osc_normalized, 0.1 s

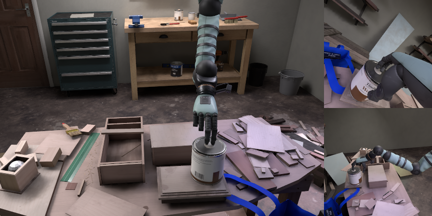R 705 22 167, 28 2 -96, 96 4 28, 66, tips 15 6 125, 24 87 126, 5 87 125, -11 40 66, -27 37 59. Base. Camera 1453 -13 662, -87 -14 -47, -16 99 -1

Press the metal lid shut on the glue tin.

[-0.005, 0.000, -0.032, 0.000, 0.000, 0.000, -0.37, 0.000, 0.000, 0.000, 0.000, 0.000, 0.000, 0.000, 0.000, 0.000, 0.000, 0.000, 0.000, 0.000, 0.000, 0.000, 0.000, 0.000, 0.000]
